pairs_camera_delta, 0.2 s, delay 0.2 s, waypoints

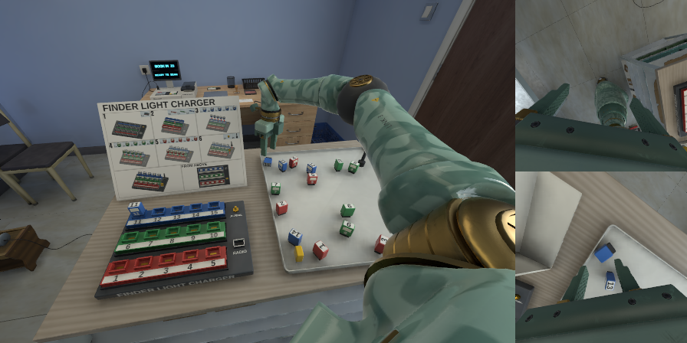R 40 -83 730, -1 78 62, 60 -49 63, 48. L -474 272 43, 0 78 62, 44 -56 70, 110. Base. Head -44 39. Camera 471, 0 -78 -62

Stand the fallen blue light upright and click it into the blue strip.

R: position x=-1 y=+0 z=+1 rotation rx=+0.0 ry=+0.0 rz=+0.1 | L: position x=+0 y=+0 z=+0 | base forward=+0 left=+0 turn_left=+0.0
